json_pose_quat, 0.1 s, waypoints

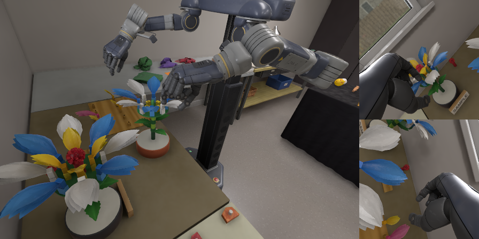R 560 -32 353, 18 -26 -95, 79 62 -2, 14, tips 15 26 125, 15 68 126, 7 43 74, -10 40 66, -22 39 59. L 522 380 405, 31 -15 -94, -84 41 -35, 19, tips 15 -23 125, 15 -71 126, 7 -44 75, -10 -40 66, -21 -39 59. Base. Camera 737 711 625, -48 -67 -57, -84 53 9
{"right": {"position": [0.560, -0.032, 0.353], "rotation": [0.141, 0.431, 0.888, -0.077], "gripper": 0.014, "thumb": [0.015, 0.026, 0.125], "index": [0.015, 0.068, 0.126], "middle": [0.007, 0.043, 0.074], "ring": [-0.010, 0.040, 0.066], "little": [-0.022, 0.039, 0.059]}, "left": {"position": [0.522, 0.380, 0.405], "rotation": [0.092, -0.523, 0.834, -0.150], "gripper": 0.019, "thumb": [0.015, -0.023, 0.125], "index": [0.015, -0.071, 0.126], "middle": [0.007, -0.044, 0.075], "ring": [-0.010, -0.040, 0.066], "little": [-0.021, -0.039, 0.059]}, "base": [0.000, 0.000, 0.000]}

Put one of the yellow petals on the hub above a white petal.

{"right": {"position": [0.587, -0.072, 0.309], "rotation": [0.148, 0.328, 0.931, -0.058], "little": [-0.021, 0.039, 0.058]}, "left": {"position": [0.523, 0.379, 0.405], "rotation": [0.090, -0.521, 0.835, -0.150], "index": [0.015, -0.070, 0.126], "ring": [-0.010, -0.041, 0.065]}}
